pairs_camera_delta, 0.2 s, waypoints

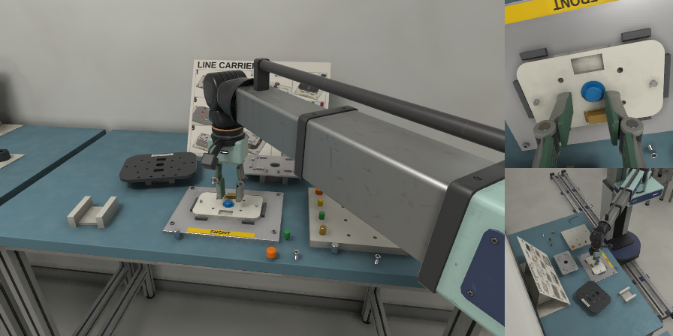R -49 54 716, 0 89 46, -96 -13 25, 32. Base. Camera 1279, 0 -89 -46

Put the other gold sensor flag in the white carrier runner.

position x=+45 y=-21 z=+1 rotation rx=+0.0 ry=+12.0 rz=+6.2 grip=-1 | base forward=+0 left=+0 turn_left=+0.0
